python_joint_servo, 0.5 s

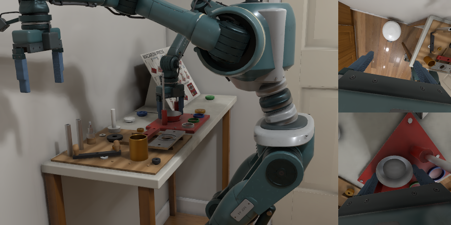R joints -66 145 35 117 -89 45 -73, 379 -199 39, 0 0 -100, -57 -82 0, 91. L joints 114 -5 94 82 66 92 103, 421 509 301, 0 0 -100, 0 -100 0, 110. Torso joints 352. Base. Camera -170 1225 455, 35 -90 -26, -93 -36 -3
right.servo_j([-1.152, 2.536, 0.604, 2.048, -1.559, 0.785, -1.269])
right.gripper.move(0.091)
left.servo_j([1.985, -0.089, 1.635, 1.436, 1.159, 1.601, 1.800])
left.gripper.move(0.110)
torso.move(0.352)
base.move(0.000, 0.000, 0.000)

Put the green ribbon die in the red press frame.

right.servo_j([-1.152, 2.535, 0.608, 2.046, -1.543, 0.792, -1.283])
right.gripper.move(0.102)
